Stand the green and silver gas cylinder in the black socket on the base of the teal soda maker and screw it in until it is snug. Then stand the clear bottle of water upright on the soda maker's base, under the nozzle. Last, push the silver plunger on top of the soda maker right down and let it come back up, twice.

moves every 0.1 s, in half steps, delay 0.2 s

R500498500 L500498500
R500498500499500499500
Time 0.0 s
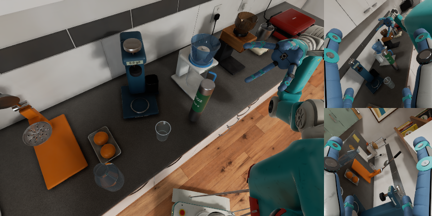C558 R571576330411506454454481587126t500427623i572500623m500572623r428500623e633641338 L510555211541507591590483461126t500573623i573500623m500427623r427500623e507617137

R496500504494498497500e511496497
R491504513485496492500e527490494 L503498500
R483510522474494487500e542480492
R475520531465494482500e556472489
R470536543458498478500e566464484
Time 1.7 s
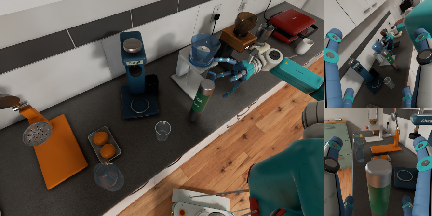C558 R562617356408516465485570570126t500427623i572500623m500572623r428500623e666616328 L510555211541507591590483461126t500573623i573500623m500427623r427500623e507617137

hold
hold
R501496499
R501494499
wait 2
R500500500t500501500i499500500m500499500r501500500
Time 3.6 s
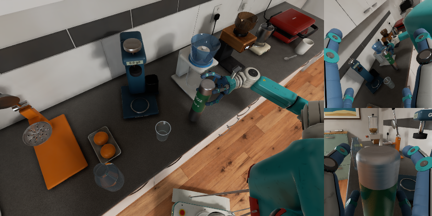C558 R551632352407500464475571566098t500442625i553500625m500553625r447500625e656633325 L510555211541507591590483461126t500573623i573500623m500427623r427500623e507617137

Rt500510499i492500499m500492499r508500499
Rt500508499i489500499m500489499r511500499
Rt500495500i493500500m500502500r507500500
Rt500507500i483500498m500483498r516500498
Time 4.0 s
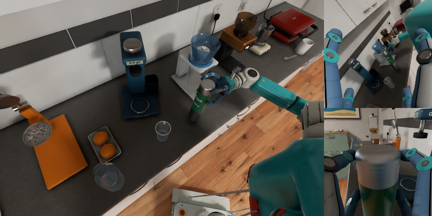C558 R550632352407500464475571566084t500452623i548500623m500549623r452500623e656633325 L510555211541507591590483461126t500573623i573500623m500427623r427500623e507617137

Rt500520497i468500492m500467492r532500492
Rt500530493i458500485m500456485r543500485
Rr543500485
Rt500527494m500459486
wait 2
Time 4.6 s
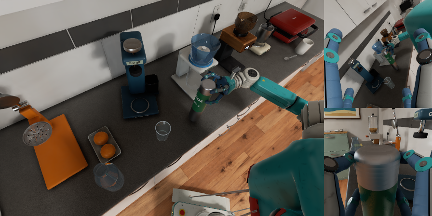C558 R550632352407500464475571566078t500454623i544500623m500545623r455500623e656633325 L510555211541507591590483461126t500573623i573500623m500427623r427500623e507617137

R503492500
R503486500
R497478500499502501500
R494468500499506501500e506488508
R489466503501512501500
R482468508501520501500
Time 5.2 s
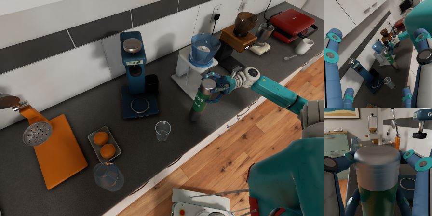C558 R550631352406500465476571566078t500454623i544500623m500545623r455500623e656633325 L510555212541507591590483461126t500573623i573500623m500427623r427500623e507617137

R472478513500528500500
R468486514500532500500
R467490516500534500500
R467490516500534500500
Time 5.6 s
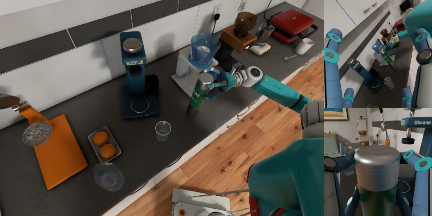C558 R547626354403500476483571569078t500454623i544500623m500545623r455500623e658631325 L510555211541507591590483461126t500573623i573500623m500427623r427500623e507617137

R467490516500534500500
R467488516500536503500
R465488515500536503500e485406597
R467488516500534500500e462402605
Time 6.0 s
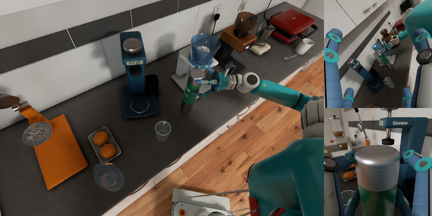C558 R538625359400501505504571570078t500454623i544500623m500545623r455500623e658627330 L510555211541507591590483461126t500573623i573500623m500427623r427500623e507617137

R466488517500536500500e441424595
R465480515500536500500
R462470512501536499500
R461460508503536500500
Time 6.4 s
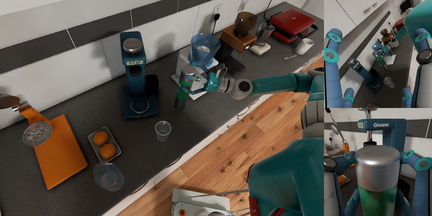C558 R530624363404500528519571567078t500454623i544500623m500545623r455500623e651608351 L510555211541507591590483461126t500573623i573500623m500427623r427500623e507617137

R461452505501536501500
R459448504501536501500
R458446502501536501500
R458444502500534503500
